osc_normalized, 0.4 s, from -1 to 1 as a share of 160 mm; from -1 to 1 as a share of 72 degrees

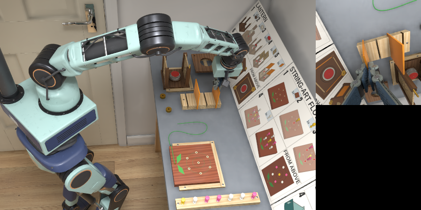R 567 -282 105, 20 23 -95, -76 65 0, 3. Base. Camera -308 -749 1061, 49 44 -75, 69 -72 3

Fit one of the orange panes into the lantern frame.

[0.000, 0.000, 0.043, 0.000, 0.000, 0.000, 1.00, 0.000, 0.000, 0.000]
